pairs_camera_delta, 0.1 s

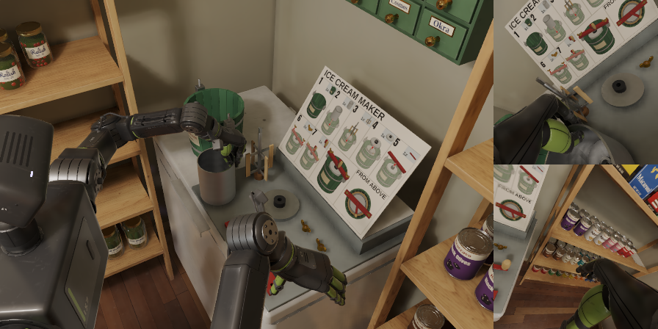R 112 236 826, 0 73 69, 100 -5 5, 96, tips 15 -12 123, 21 106 124, 4 106 125, -13 107 122, -28 104 102. L -39 -6 1284, 0 73 69, -87 34 -35, 0, tips 15 -40 124, 22 -50 126, 4 -54 124, -12 -50 122, -27 -50 110. Base. Camera 1852, 0 -73 -69

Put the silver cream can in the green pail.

R: position x=+0 y=+0 z=+0 | L: position x=+0 y=+0 z=+0 grip=+1 thumb thumb_x=+3 thumb_y=-24 thumb_z=-11 index index_x=-3 index_y=+16 index_z=-7 middle middle_x=+0 middle_y=+5 middle_z=-2 ring ring_x=+1 ring_y=+3 ring_z=-2 little little_x=+0 little_y=+1 little_z=+0 | base forward=+0 left=+0 turn_left=+0.0
